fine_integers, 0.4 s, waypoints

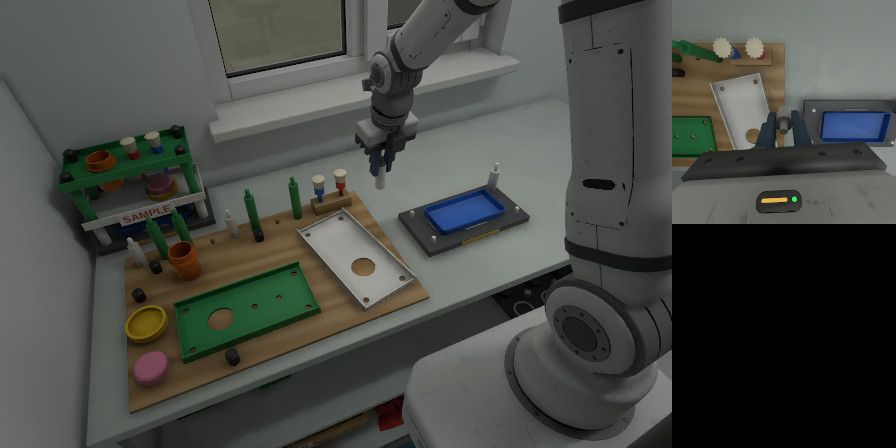R 547 46 171, 17 1 -99, 9 -100 0, 21. Base. Camera -70 375 674, 68 -25 -69, -38 -92 -5
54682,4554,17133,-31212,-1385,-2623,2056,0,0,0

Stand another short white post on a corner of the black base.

52658,-2512,11489,-31342,35,-2605,1057,-10,0,0
